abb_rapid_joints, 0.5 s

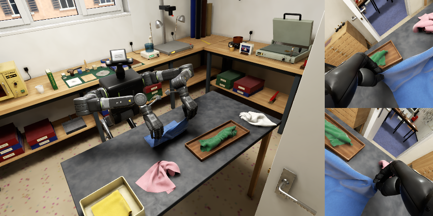R joints 124 26 -102 88 80 -71 67, 611 -71 119, -1 5 -100, 100 0 -1, 0, tips 12 46 122, 23 52 125, 3 55 127, -13 47 122, -27 49 109. L joints 118 37 -91 91 76 -76 58, 612 145 129, 0 -5 -100, -100 0 0, 0, tips 16 -44 124, 22 -52 126, 5 -45 125, -13 -47 122, -28 -49 110. Torso joints 178. Base. Camera 1313 -498 823, -70 47 -54, 59 80 -8
T_ROB_R: MoveAbsJ [123.7,25.9,-101.7,88.1,79.6,-70.6,66.9], vmax, fine, tool0;
T_ROB_R: g_MoveTo 0.0;
T_ROB_R: Set_thumb [12.0,45.6,121.9];
T_ROB_R: Set_index [22.9,51.7,125.1];
T_ROB_R: Set_middle [2.6,54.7,126.6];
T_ROB_R: Set_ring [-12.6,47.5,121.7];
T_ROB_R: Set_little [-27.0,49.2,109.2];
T_ROB_L: MoveAbsJ [117.6,36.9,-91.3,91.2,75.6,-75.7,57.5], vmax, fine, tool0;
T_ROB_L: g_MoveTo 0.0;
T_ROB_L: Set_thumb [16.5,-43.6,124.1];
T_ROB_L: Set_index [22.1,-52.3,126.3];
T_ROB_L: Set_middle [5.0,-44.9,124.6];
T_ROB_L: Set_ring [-12.5,-46.9,121.8];
T_ROB_L: Set_little [-27.8,-49.2,109.6];
Set_torso [178.1];
Set_base [0.0,0.0,0.0];

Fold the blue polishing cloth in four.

T_ROB_R: MoveAbsJ [124.6,27.4,-102.3,93.3,76.0,-70.1,71.6], vmax, fine, tool0;
T_ROB_R: Set_thumb [19.4,72.2,106.9];
T_ROB_R: Set_index [19.3,35.1,116.7];
T_ROB_R: Set_middle [4.5,42.2,120.3];
T_ROB_R: Set_ring [-12.5,48.1,121.7];
T_ROB_R: Set_little [-27.1,50.0,109.2];
T_ROB_L: MoveAbsJ [118.6,39.6,-92.6,97.0,72.9,-74.3,61.4], vmax, fine, tool0;
T_ROB_L: Set_thumb [19.6,-77.1,105.5];
T_ROB_L: Set_index [18.8,-29.8,116.0];
T_ROB_L: Set_middle [4.8,-37.3,119.7];
T_ROB_L: Set_ring [-12.5,-47.1,121.8];
T_ROB_L: Set_little [-27.7,-49.5,109.6];
Set_base [0.0,-0.2,0.0];
